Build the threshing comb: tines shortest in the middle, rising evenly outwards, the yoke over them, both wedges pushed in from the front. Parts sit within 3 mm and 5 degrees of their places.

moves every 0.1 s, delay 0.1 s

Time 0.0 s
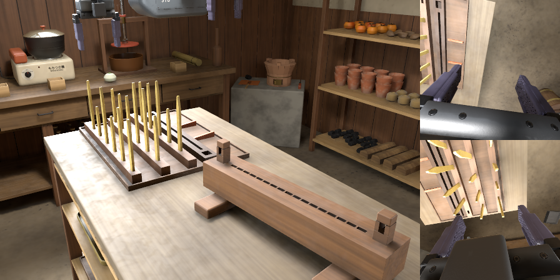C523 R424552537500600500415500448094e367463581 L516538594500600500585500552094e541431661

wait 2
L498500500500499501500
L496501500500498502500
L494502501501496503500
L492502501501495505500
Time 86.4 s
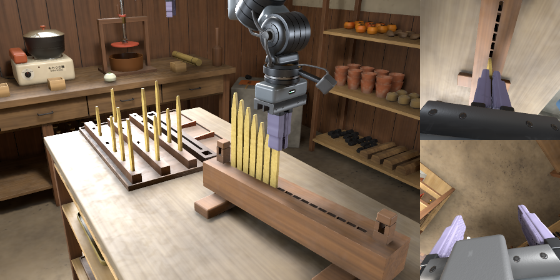C523 R454552765500600500508500600094e523463785 L537585427500600500424500435006e537491505

L499513500500500500514
L500507500
L500502500
hold
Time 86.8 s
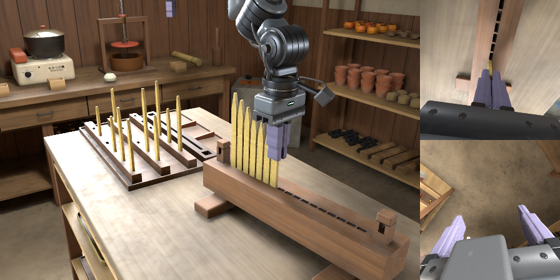C523 R454552765500600500508500600094e523463785 L537588427500600500424500435006e537494505

hold
hold
L500498500
L500487500
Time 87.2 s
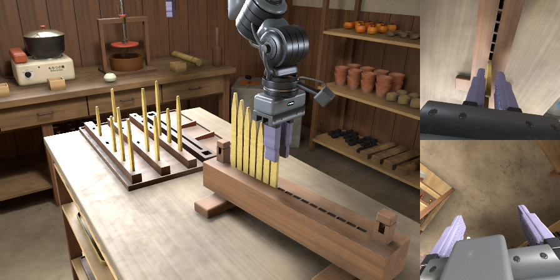C523 R454552765500600500508500600094e523463785 L537587427500600500424500435020e537493505

L500474501
L498464504
L493461510
L486464521500501500500
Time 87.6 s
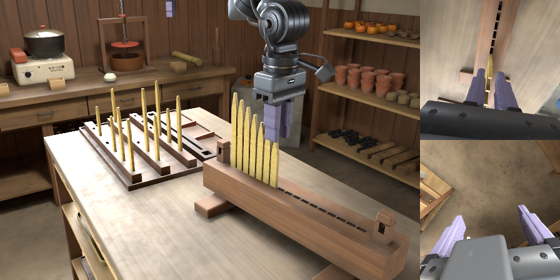C523 R454552765500600500508500600094e523463785 L535571431500600500424500435020e539482507

L479469531500502500500
L475473536
L474477538501501501500
L473485541501502501500
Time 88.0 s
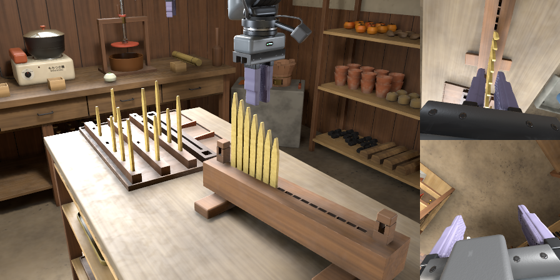C523 R454552765500600500508500600094e523463785 L523560447500600499422500438020e548466515

L472494543501502500500
L471502544501502500500
L470506543501502500500e510494507
L471510542500502500500e506497504
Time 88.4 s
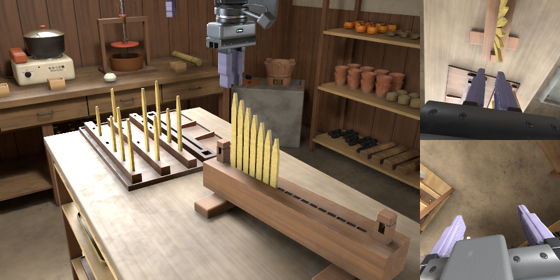C523 R454552765500600500508500600094e523463785 L512560464500600500420500440020e554461520

L472513541500502501500
L472514542501502501500
L471513542501502500500
L471514542501502500500
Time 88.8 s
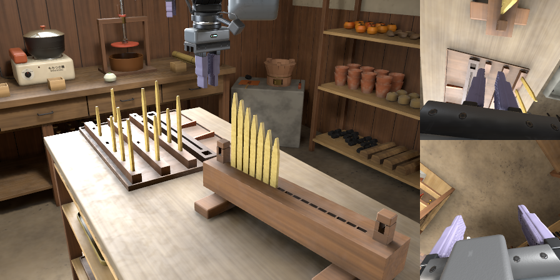C523 R454552765500600500508500600094e523463785 L497567484500600500418500443020e555462519

L472514541500502500500
L472513541500502500500
L471513542501502500500
L472514542501502500500
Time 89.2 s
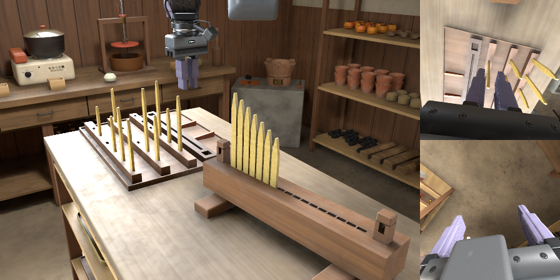C523 R454552765500600500508500600094e523463785 L484573503500600500416500445020e549466515

L473516541500502500500
L475524536500502501500
L479530529
L487530519500501500500
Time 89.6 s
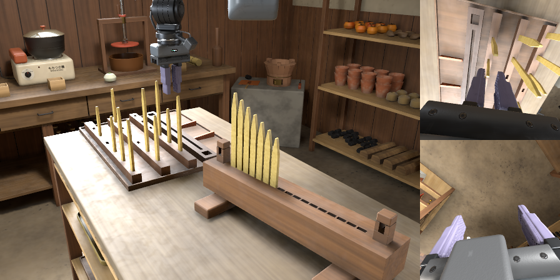C523 R454552765500600500508500600094e523463785 L474584518500600500415500447020e538476509

L493524510
L498514503
L500506501
hold
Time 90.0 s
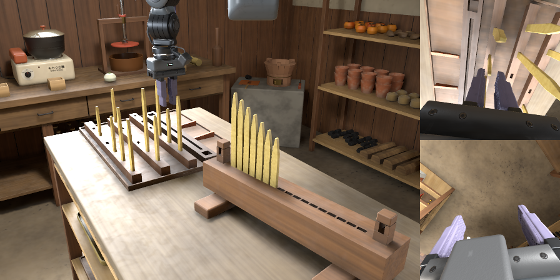C523 R454552765500600500508500600094e523463785 L473590519500600500415500448020e534480507

hold
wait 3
L500514499
L500528499500500500493
L500530501
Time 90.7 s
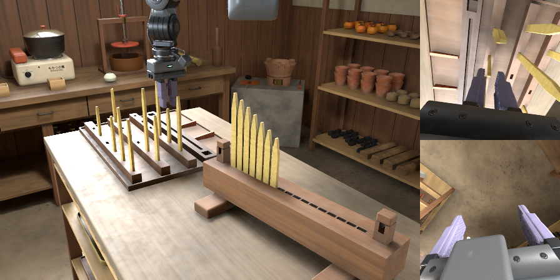C523 R454552765500600500508500600094e523463785 L473594519500600500415500448020e532483506

L500524500
L500514500500500500500
hold
hold
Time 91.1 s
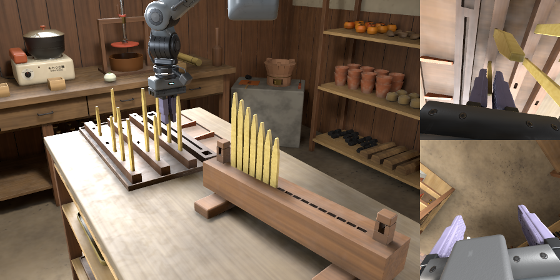C523 R454552765500600500508500600094e523463785 L473603519500600500415500448013e529486505

L500499499500500500487
hold
L500500500
hold
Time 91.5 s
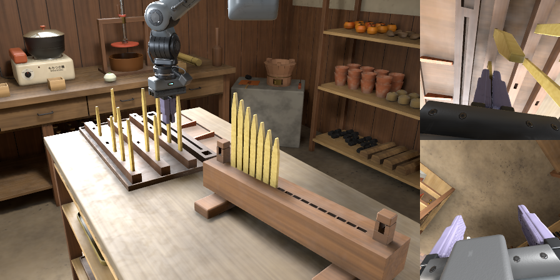C523 R454552765500600500508500600094e523463785 L473602519500600500415500448006e529486505

L500498500
L500488500
L500475500
L501461500
L504453499e522479507
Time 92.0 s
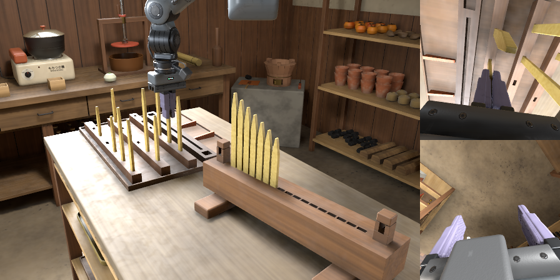C523 R454552765500600500508500600094e523463785 L473595519500600500415500448006e533481507

L513456497
L524465494
L534478485501499500500
L541489475501498500500
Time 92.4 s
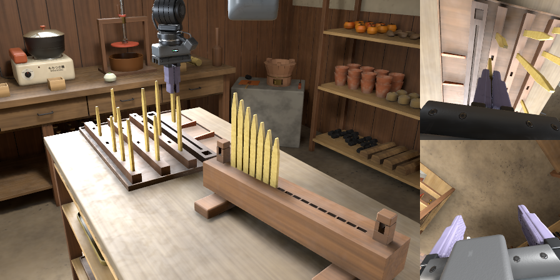C523 R454552765500600500508500600094e523463785 L481577517500600500415500448006e547469513

L539495465500498500500
L535497459500498500500
L533498456500498499500
L532498455499498499500
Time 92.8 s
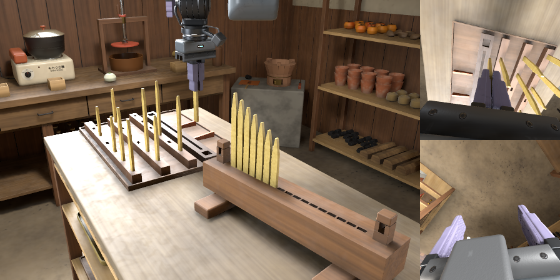C523 R454552765500600500508500600094e523463785 L500575498500600501417500445006e557462520

L531498455499498500500
L532499456500498500500e508501503
L532499455500498500500
L532498455499498500500
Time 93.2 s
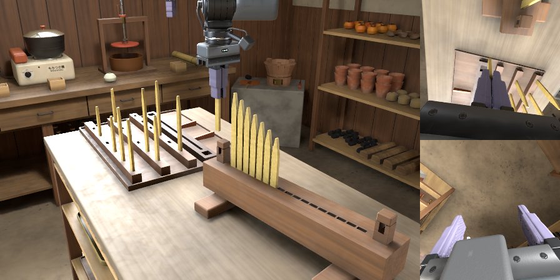C523 R454552765500600500508500600094e523464785 L514574478500600501419500442006e560462521

L531498456499498500500
L531499456
L531499456500498500500
L531499455
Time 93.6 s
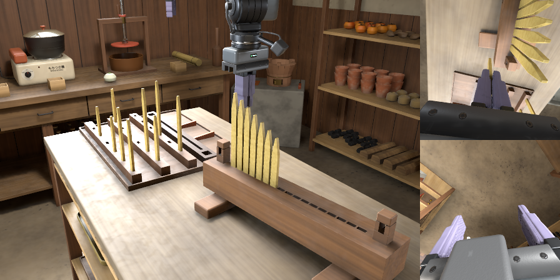C523 R454552765500600500508500600094e523463785 L527573461500600501420500440006e557465519

L532499455499498499500
L531499456499498499500
L528499455499498500500
L523499455499498500500
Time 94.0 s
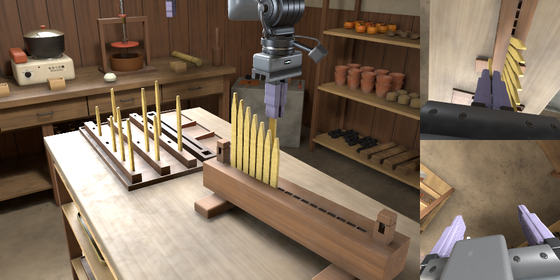C523 R454552765500600500508500600094e523463785 L541573441500600501422500438006e549473512

L507502460499498500500
L491507467
L486515479500499499500
L487519490
